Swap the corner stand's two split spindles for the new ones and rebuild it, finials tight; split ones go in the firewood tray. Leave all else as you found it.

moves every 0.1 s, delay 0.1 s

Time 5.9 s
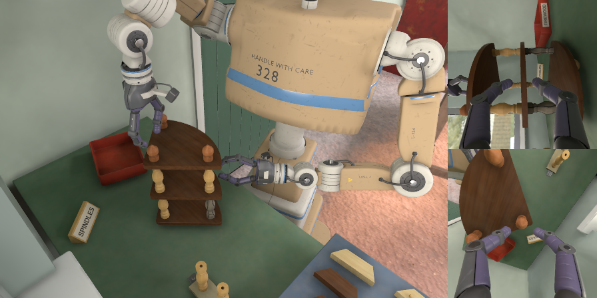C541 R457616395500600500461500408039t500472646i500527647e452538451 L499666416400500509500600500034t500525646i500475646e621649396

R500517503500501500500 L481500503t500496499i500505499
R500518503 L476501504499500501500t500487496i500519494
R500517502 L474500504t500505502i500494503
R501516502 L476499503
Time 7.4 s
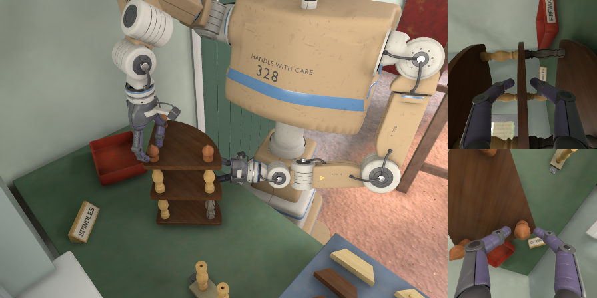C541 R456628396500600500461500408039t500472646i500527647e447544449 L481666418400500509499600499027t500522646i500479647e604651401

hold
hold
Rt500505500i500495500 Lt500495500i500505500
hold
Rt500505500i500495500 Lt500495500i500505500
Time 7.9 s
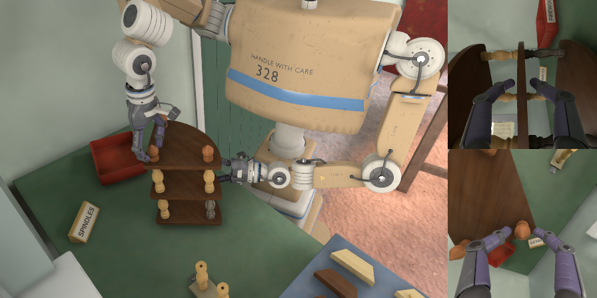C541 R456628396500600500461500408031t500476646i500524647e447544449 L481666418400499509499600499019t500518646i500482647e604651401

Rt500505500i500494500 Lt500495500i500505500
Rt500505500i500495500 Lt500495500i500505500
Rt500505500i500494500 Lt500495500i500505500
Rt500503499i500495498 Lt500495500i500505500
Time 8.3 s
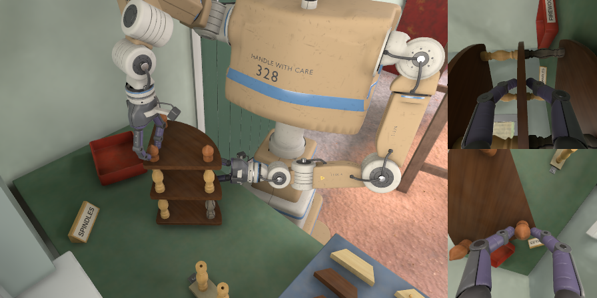C541 R456628396500600500461500408024t500480646i500520647e447544449 L481667418400500509499600499010t500513647i500487647e604651401

Rt500512495i500482492 Lt500497499i500504499
Rt500520491i500470485 Lt500488494i500517492
Rt500523489i500466482 Lt500480489i500529483
Lt500477487i500533480
Ri500467483
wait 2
R501498501500490500500
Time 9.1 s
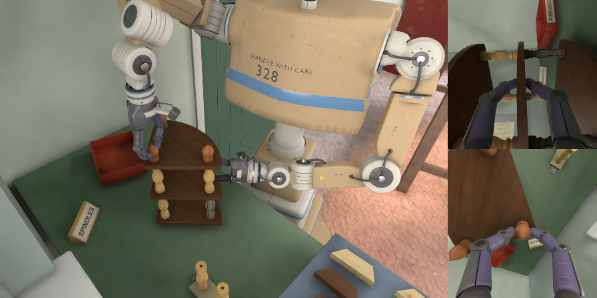C541 R456628396500600500461500408021t500481645i500519646e447544449 L481667418400500509499600499006t500511645i500489646e604651401

R501498501500468500500e507494498
R501498501500450500500
R501498501500444500500e505497498
R501498501500443500500e501501497
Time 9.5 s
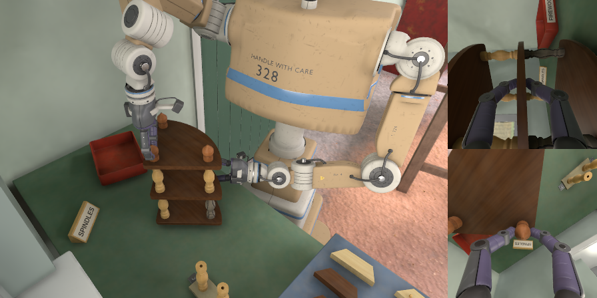C541 R456628396500600500522500402021t500481645i500519646e449542450 L481667418400499509499600499006t500511645i500489646e604651401

R501498500500444500500
R501498500500443500500e501502497
R502498501499443501500
R502498501499444500500e500502499
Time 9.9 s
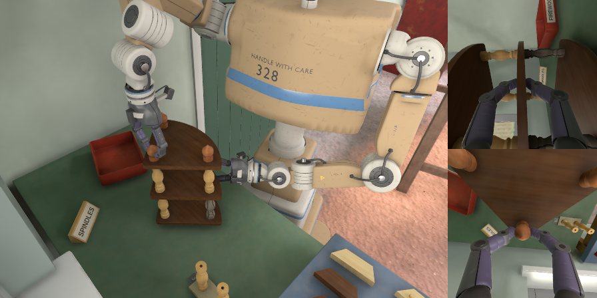C541 R456628396500600500592500460021t500481645i500519646e449542449 L481667418400500509499600500006t500511645i500489646e604650401

R501498501500443500500
R501498501500443500500e502500498
R501498501500443501500e500502497
R501498501500444500500
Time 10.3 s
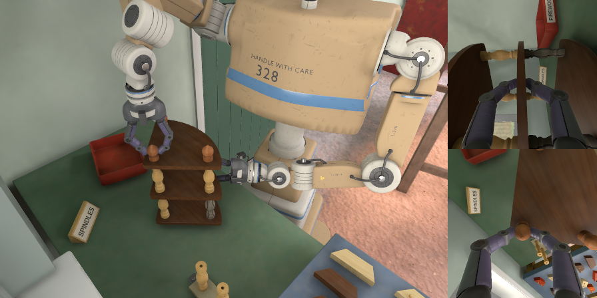C541 R456628396500600500595500531021t500481645i500519646e449542449 L481667418400500509499600499006t500511645i500489646e604650401

R501498501500442500500e500502498
R501498501499443500500
R501498501499444500500e500501499
R501498501500443500500
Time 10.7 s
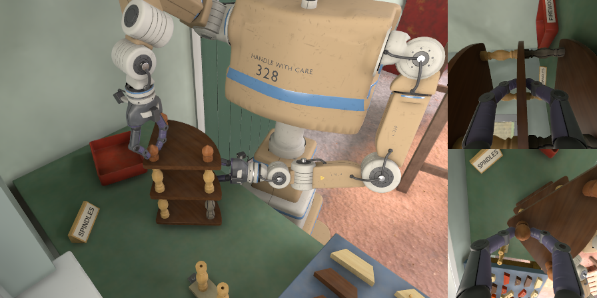C541 R456628396500600500541500591021t500481645i500519646e449542450 L481667418400500509499600499006t500511645i500489646e604650401

R501498500500443500500e501502498
R502498500499444500500e499504498
R501498500499443500500
R501498501499444500500e501500498
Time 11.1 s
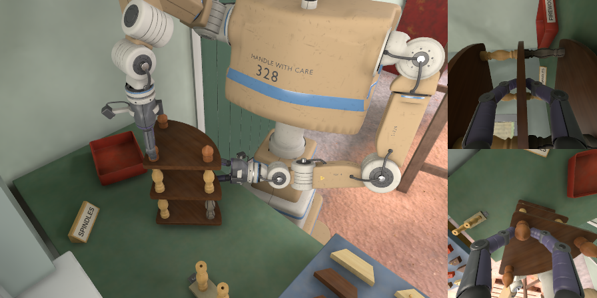C541 R456628396500600500460500592021t500481645i500519646e449542450 L481667418400500509499600499006t500511645i500489646e604651401

R501498501500442500500
R501498500500442500500e500503497
R501498500499443500500
R501498500499444500500e500502499
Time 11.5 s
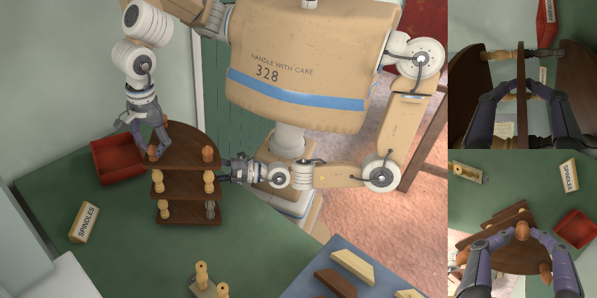C541 R456628396501600500405500530021t500481645i500519646e449542449 L481667418400499509499600499006t500511645i500489646e604651401

R501498501499444500500
R501498501500454500500
R501498501500476500500
R502498500500493500500
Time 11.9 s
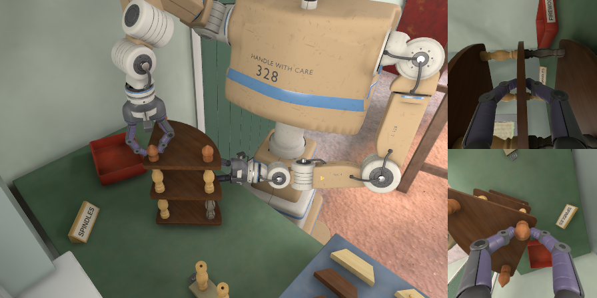C541 R456628396500600500405500469021t500481645i500518646e450541450 L481667418400500509499600499006t500511645i500489646e604651401

hold
R501498501
hold
Rt500513495i500481492
Rt500501500i500498500
Rt500498500i500502500
Rt500497500i500504500
Rt500497500i500504500
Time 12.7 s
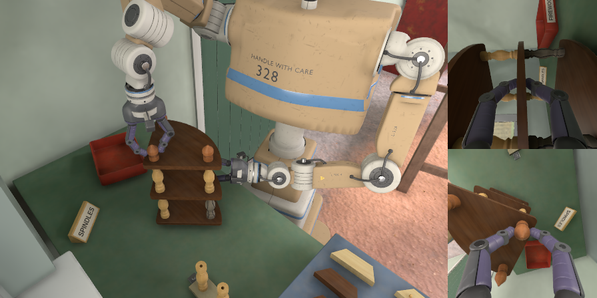C541 R456628396500600500405500468025t500478646i500520646e450541450 L481667418400500509499600499006t500511645i500489646e604651401

hold
Rt500499500
Rt500499500i500502500
R502499501500511500500t500499500
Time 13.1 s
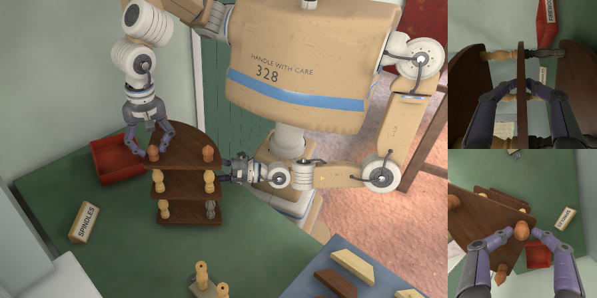C541 R456628396500600500405500468031t500476646i500523646e450541450 L481667418400500509499600499006t500511645i500489646e604651401

R502499501500533500500t500499500
R501499500500549500500t500499500
R501499500500556500500
R501499501500556500500
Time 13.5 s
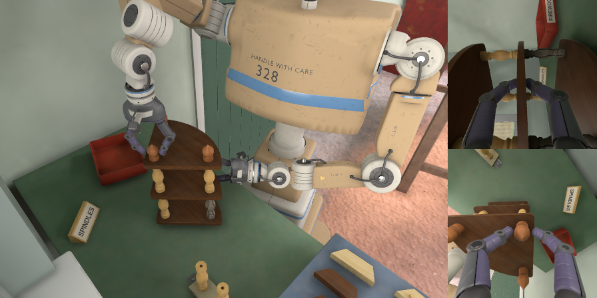C541 R456628396501600500408501539033t500475646i500525646e447544449 L481667418400500509499600500006t500511645i500489646e604651401

R502498501500556500500
R502498501501557500500e501502497
R501499501501556501500
R501499501500557501500e502499498
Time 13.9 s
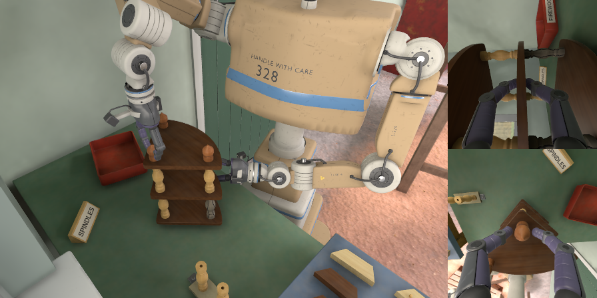C541 R456628396500600500467500595033t500475646i500525646e446546449 L481667418400499509499600499006t500511645i500489646e604651401

R501499501500557500500e503497499
R502498501500557500500
R502498501500557500500e502501497
R501499501500556500500
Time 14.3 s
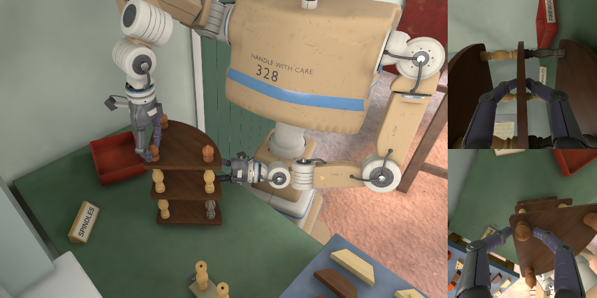C541 R456628396500600500549500587033t500475646i500525646e446545449 L481667418400499509499600500006t500511645i500489646e604651401

R501498501500557500500e502500498
R501498501500557500500
R502499501501556500500e503500497
R501499501501556500500e503499497
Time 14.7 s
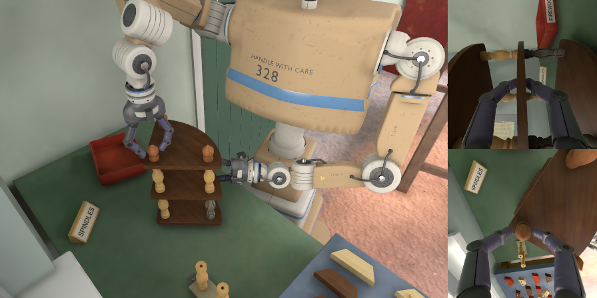C541 R456628396500600500597500522033t500475646i500525646e446546449 L481667418400500509499600499006t500511645i500489646e604651401

R501498501500556501500e503498498
R502499501500556500500
R502499500500556500500e502501498
R501499500500556500500
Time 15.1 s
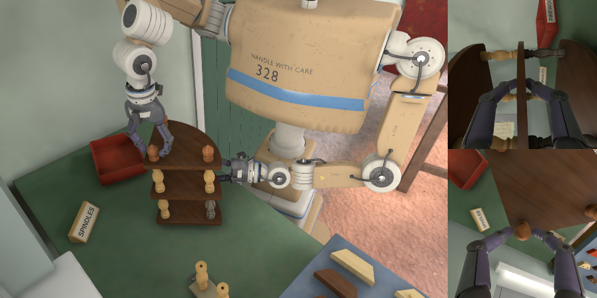C541 R456628396500600500587500451033t500475646i500525646e447545449 L481667418400499509499600500006t500511645i500489646e604651401

R501498501500556500500e502500498
R501498501500558500500e502499499
R501498501500558500500e502499498
R502499501500556500500e501501498
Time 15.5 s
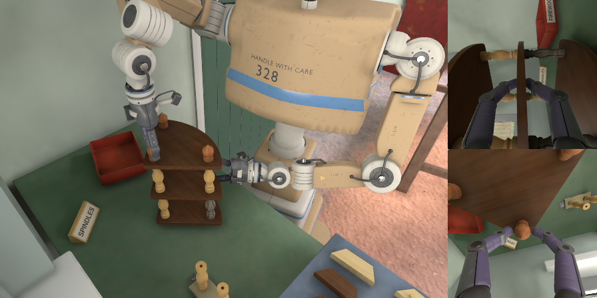C541 R456628396500600500523500403033t500475646i500525646e447545449 L481667418400500509499600499006t500511645i500489646e604651401

R502499501500557500500e501501498
R502499501500547500500
R501498501500525500500
hold
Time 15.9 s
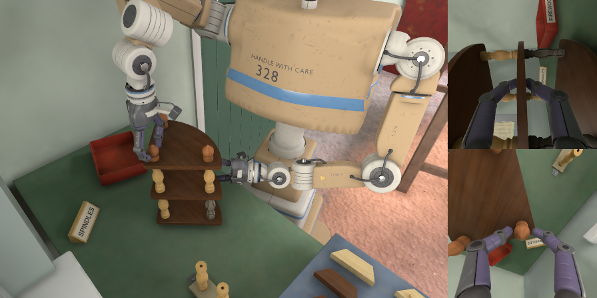C541 R456628396500600500461500408033t500475646i500525646e446546448 L481667418400500509499600499006t500511645i500489646e604651401

hold
hold
R502498501t500504500i500496500
R503498501
Rt500504500i500496500
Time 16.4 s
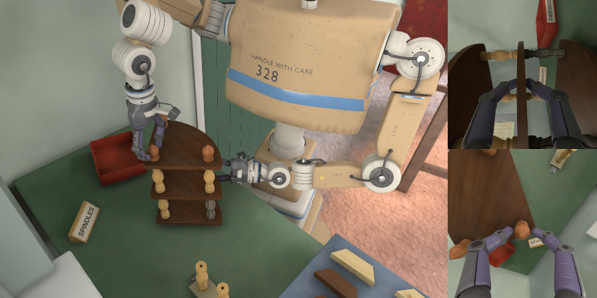C541 R457628396500600500460500408028t500478646i500522646e446546448 L481667418400500509499600499006t500511645i500489646e604651401

R502498501500496500500t500504500i500496500
R501498501500477500500t500505500i500496500
R501498501500456500500t500503499i500495499e506493500
R501499501500445500500t500512495i500482493
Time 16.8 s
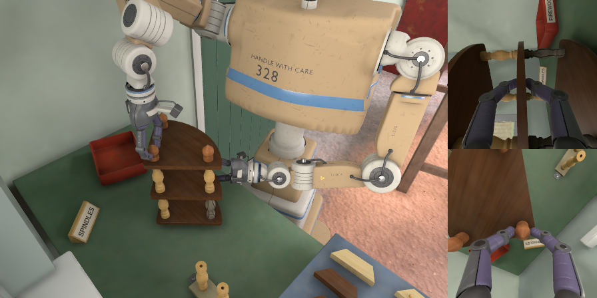C541 R457627396500600500492500400024t500480646i500520647e447544449 L481667418400500509499600499006t500511645i500489646e604651401

R501499501500443500500t500520491i500470486
R502498501500443500500t500522490i500467483
R502498501499444500500t500523490i500467483e502498500
R501498501499444500500
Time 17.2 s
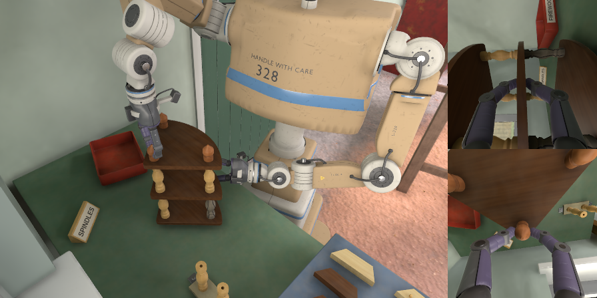C541 R457628396500600500569500427021t500481645i500518646e449542449 L481667418400499509499600500006t500511645i500489646e604651401

R501498501500443500500e502500498
R502498501500442500500e501502497
R502498501500444500500e499503498
R501498501500443500500
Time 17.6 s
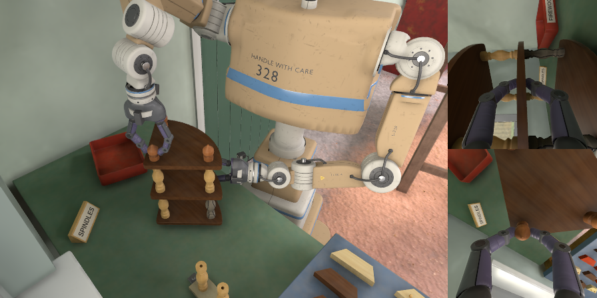C541 R457628396500600500600500503020t500482645i500519646e449542449 L481667418400500509499600499006t500511645i500489646e604651401

R501499501500444500500e500502498
R502498501499443500500
R502498501499442500500e500502499
R501499501500443500500
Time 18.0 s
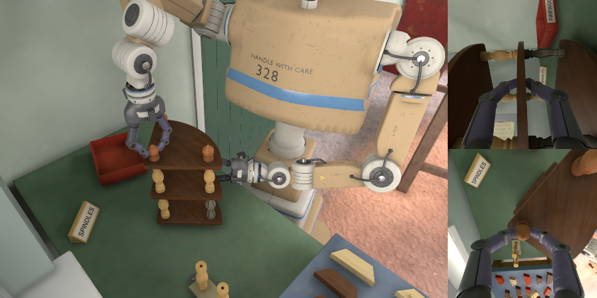C541 R457628396500600500564500576020t500482645i500519646e449542450 L481667418400499509499600500006t500511645i500489646e604651401

R501499501500444500500e500502498
R501499501500443500500e499503498
R501499501500444500500
R501499501500444500500e501500499
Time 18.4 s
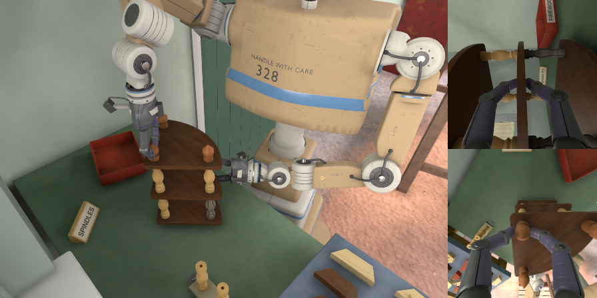C541 R457628396500600500487500599020t500482645i500519646e449542450 L481667418400499509499600499006t500511645i500489646e604651401

R502499501499443500500
R501499501499443500500e498503499
R501499501500443500500
R501499501500444500500e501502497
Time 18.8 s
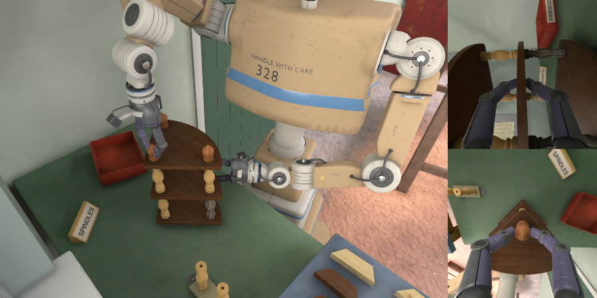C541 R457628396500600500418500557020t500482645i500519646e449542450 L481667418400499509499600499006t500511645i500489646e604651401

R501499501500443500500
R501499501500443500500
R501499501500447500500
R501499501500466500500
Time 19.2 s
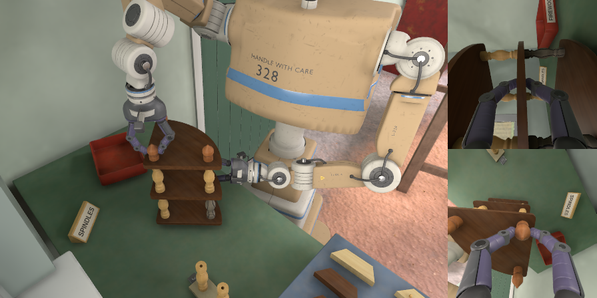C541 R457628396500600500402500478020t500482645i500519646e451540450 L481667418400499509499600499006t500511645i500489646e604651401

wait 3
Rt500512496i500482494
Rt500501500i500499500
Rt500498500i500502500
Rt500496500i500504500
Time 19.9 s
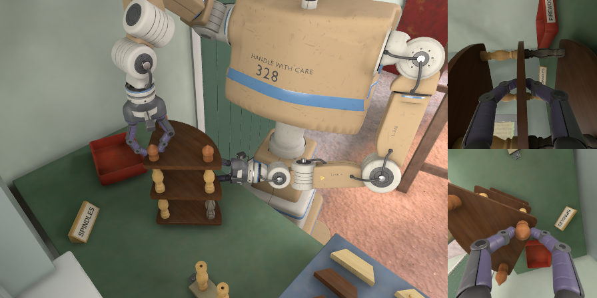C541 R457627396500600500405500468024t500480646i500520647e451539450 L481667418400499509499600499006t500511645i500489646e604651401

Rt500496500
Rt500497500i500503500
R502498501
Rt500499500i500502500
R502498501500512500500t500499500
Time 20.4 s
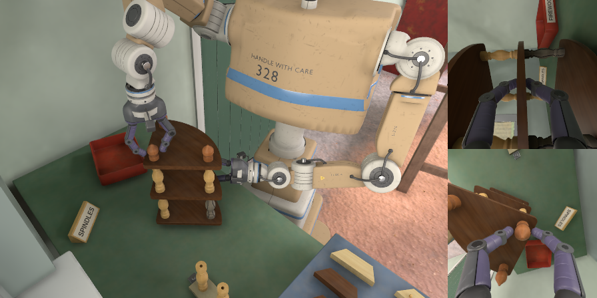C541 R457628396500600500405500469032t500476646i500524646e451539450 L481667418400500509499600499006t500511645i500489646e604651401

R501499501500534500500t500499500
R501499500500551500500t500499500
R501498500500555500500
R502499501500557501500
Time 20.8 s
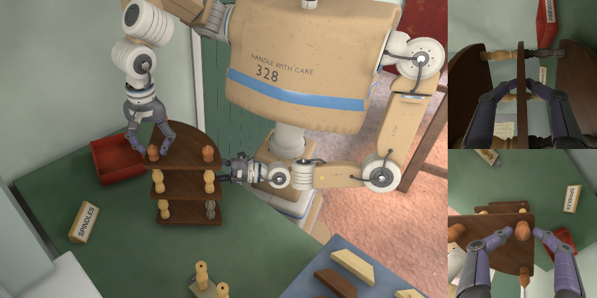C541 R457628396501600500405501531033t500475646i500525646e449542449 L481667418400500509499600499006t500511645i500489646e604651401

R501499501500557501500
R501499501500558500500
R501498501500557500500e499503498
R502498501500557500500
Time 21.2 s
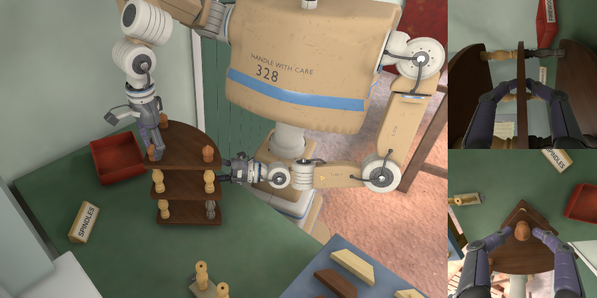C541 R457628396501600500460501591034t500475646i500525646e446545449 L481667418400500509499600499006t500511645i500489646e604651401

R502498501500557501500e502500498
R501499501501557500500e504498498
R502499501501556500500e503499498
R502499501500557500500e501501498
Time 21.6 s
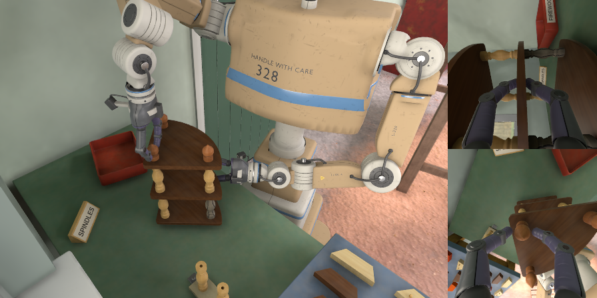C541 R457628396500600500541500591034t500475646i500525646e447545449 L481667418400500509499600499006t500511645i500489646e604651401

R502499501500556500500e501501498
R501498501500557500500e501501498
R501498501500557501500e502501497
R501499501500557500500e501502497
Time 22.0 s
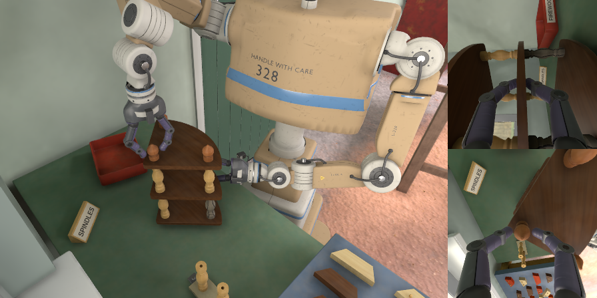C541 R457628396500600500595500530034t500475646i500525646e447545449 L481667418400500509499600499006t500511645i500489646e604651401

R502499500500556500500e502501497
R502498500500557500500e503499497
R502498501500557500500
R501499501500556500500e501501498
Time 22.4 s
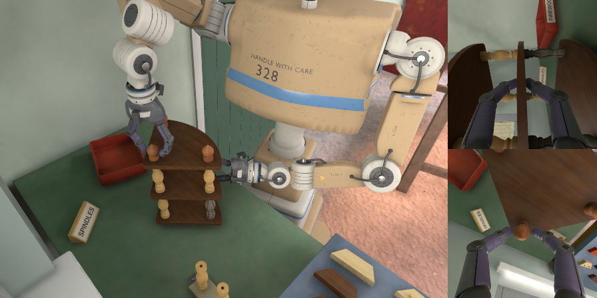C541 R457627396500600500587500450034t500475646i500525646e447545449 L481667418400500509499600499006t500511645i500489646e604650401

R501499501500557500500
R501498501501558500500e502500498
R501498501500558500500e502501498
R501499501500556500500e502500499
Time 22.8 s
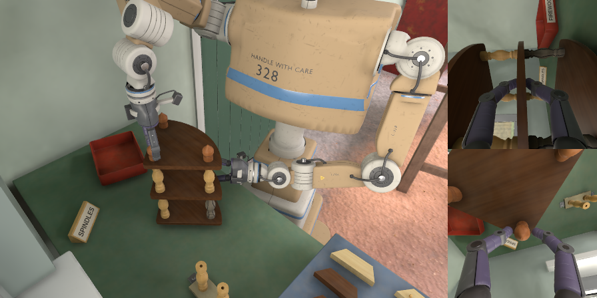C541 R457627396500600500520500402034t500475646i500525646e447545449 L481667418400499509499600500006t500511645i500489646e604651401

R502499501500556500500
R502498501500543500500e499503497
R501499501500523500500
hold
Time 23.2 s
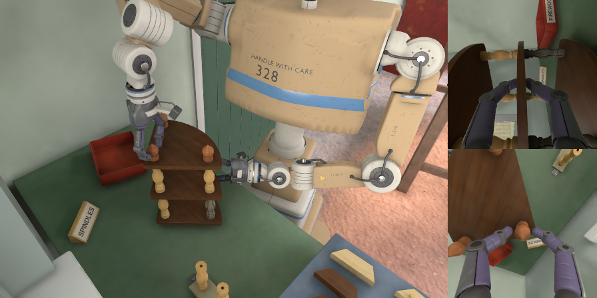C541 R457628396500600500460500408034t500475646i500525646e446546448 L481667418400499509499600499006t500511645i500489646e604650401

hold
hold
hold
R501497501t500505500i500495500
hold
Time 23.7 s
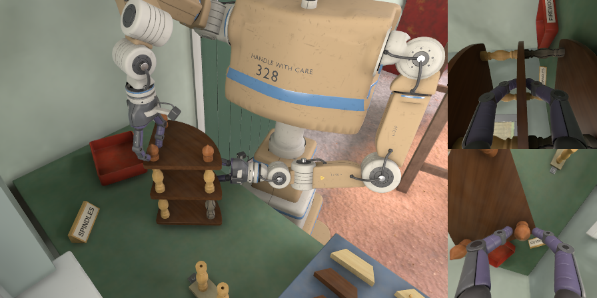C541 R457627396500600500461500408032t500475646i500524646e446546449 L481667418400499509499600499006t500511645i500489646e604650401

hold
R501498501500496500500t500505500i500495500
R501498501500477500500t500499500i500498500
R501499501500456500500t500508497i500487496
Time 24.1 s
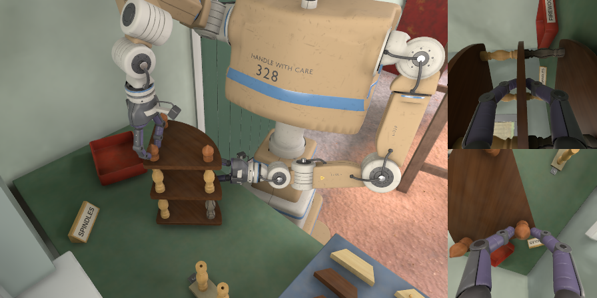C541 R457627396501600500474500404024t500479646i500520647e446545449 L481667418400500509499600499006t500511645i500489646e604650401

R502499501500445500500t500517493i500475489e508492500
R502498501500444500500t500524489i500466482
R502498502500444500500i500468483
R502498501499443500500t500523490i500467483e503498499
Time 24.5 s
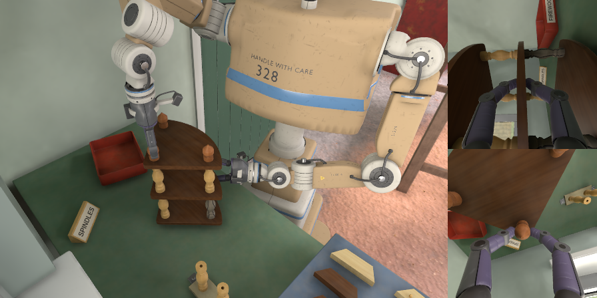C541 R456627396500600501552500414021t500481645i500519646e449542449 L481667418400500509499600500006t500511645i500489646e604651401

R502498501499442500500
R502498501500443500500e501500498
R502498502500443500500e499503497
R501498501500443500500
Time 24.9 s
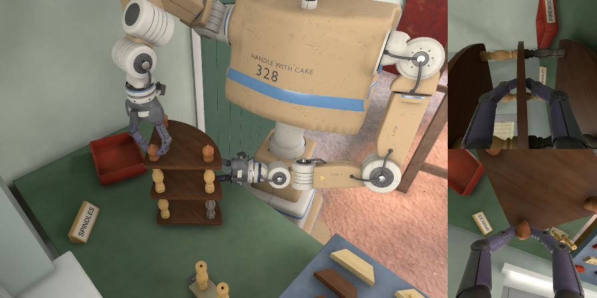C541 R457627396500600500598500483020t500482645i500519646e449542450 L481667418400500509499600499006t500511645i500489646e604650401

R501498501500444500500e501502498
R502498501499444500500
R501498501499443500500e500501499
R501498501500443501500e500502498
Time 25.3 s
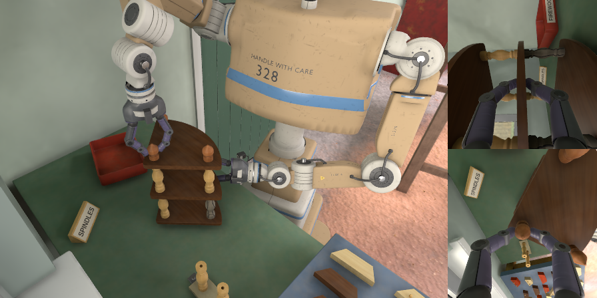C541 R457627396500600500579500561020t500482645i500519646e449541450 L481667418400500509499600499006t500511645i500489646e604651401

R501499501500444500500
R501499501500442500500e500502498
R501498501499443500500
R501498501499443500500e500501499
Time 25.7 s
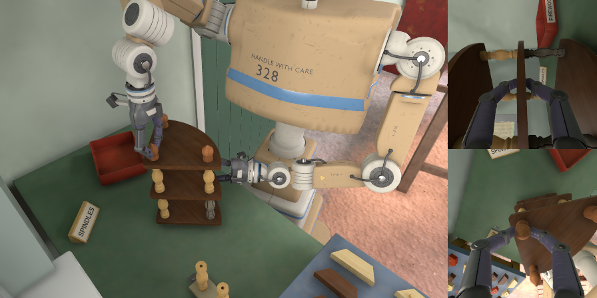C541 R457627396500600500508500600020t500482645i500519646e449542450 L481667418400499509499600499006t500511645i500489646e604651401

R501499501500443500500
R501499501500444500500e501502497
R501498501499444500500e498504498
R501499500499443500500
